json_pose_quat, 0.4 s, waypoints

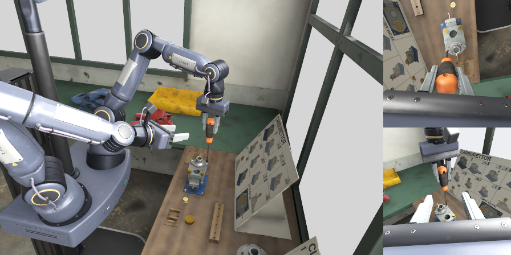R 400 22 313, 55 78 -30, 82 -57 0, 54. L 488 175 257, 0 0 -100, -95 30 0, 33. Base. Camera 564 -691 757, -14 85 -50, 98 20 5
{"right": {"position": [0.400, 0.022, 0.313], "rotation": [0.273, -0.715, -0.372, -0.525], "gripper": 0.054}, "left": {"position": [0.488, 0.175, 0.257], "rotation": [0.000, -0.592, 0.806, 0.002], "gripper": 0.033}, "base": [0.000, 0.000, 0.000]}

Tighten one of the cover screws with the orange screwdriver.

{"right": {"rotation": [0.273, -0.715, -0.373, -0.525]}, "left": {"position": [0.486, 0.175, 0.250], "rotation": [0.001, -0.401, 0.916, 0.001], "gripper": 0.000}}
